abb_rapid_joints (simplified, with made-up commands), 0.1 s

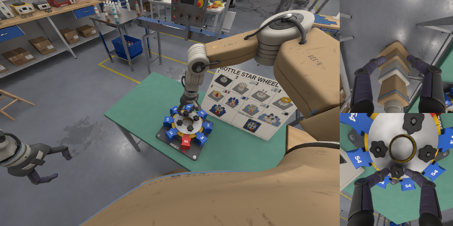R joints 98 23 -116 93 -66 6 65, 407 -217 112, 0 0 -100, -6 100 0, 33, tips 0 -24 144, 0 26 146. L joints 108 58 -117 130 -75 -1 -55, 289 347 152, 0 0 -100, 83 -56 0, 47, tips 0 32 146, 0 -32 146. Torso joints 580. Base. Head -17 54. Camera 87 -20 619, 55 -17 -82, -30 -95 0
T_ROB_R: MoveAbsJ [97.8,23.2,-116.4,92.7,-66.2,5.6,65.4], v10, fine, tool0;
T_ROB_R: g_MoveTo 33.3;
T_ROB_R: Set_thumb [0.0,-24.0,144.4];
T_ROB_R: Set_index [0.0,26.0,146.3];
T_ROB_L: MoveAbsJ [107.8,58.3,-117.5,129.9,-74.6,-1.4,-55.0], v10, fine, tool0;
T_ROB_L: g_MoveTo 47.4;
T_ROB_L: Set_thumb [0.0,32.3,145.6];
T_ROB_L: Set_index [0.0,-31.7,146.1];
Set_torso [579.9];
Set_base [0.0,0.0,0.0];
Set_head [-17.3,54.4];

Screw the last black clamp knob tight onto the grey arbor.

T_ROB_R: MoveAbsJ [98.1,22.9,-117.1,92.4,-65.7,6.0,60.5], v30, fine, tool0;
T_ROB_R: g_MoveTo 32.2;
T_ROB_R: Set_thumb [0.0,-23.3,144.5];
T_ROB_R: Set_index [0.0,25.5,146.1];
T_ROB_L: g_MoveTo 47.5;
T_ROB_L: Set_thumb [0.0,32.2,145.6];
Set_base [-0.2,-0.1,0.0];
Set_head [-17.2,54.4];
